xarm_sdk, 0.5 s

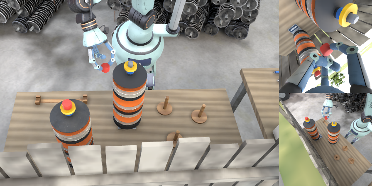R 462 -206 489, 50 32 -81, 69 41 59, 35, tips 0 28 102, 22 9 144, -22 9 144. Base. Camera 1224 -177 1335, -59 10 -80, 7 99 7
arm.set_servo_cartesian([462.0, -205.6, 489.3, 143.8, -0.7, 121.4])
arm.set_gripper_position(207)
arm.move_thumb(0.0, 28.3, 102.4)
arm.move_index(22.0, 8.9, 143.7)
arm.move_middle(-22.0, 9.1, 144.2)
base.move(0.0, 0.0, 0.0)

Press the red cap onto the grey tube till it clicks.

arm.set_servo_cartesian([437.9, -114.9, 519.6, 143.5, -1.2, 130.1])
arm.set_gripper_position(117)
arm.move_thumb(0.0, 28.5, 101.7)
arm.move_index(8.2, 7.7, 138.8)
arm.move_middle(-8.1, 7.1, 139.2)
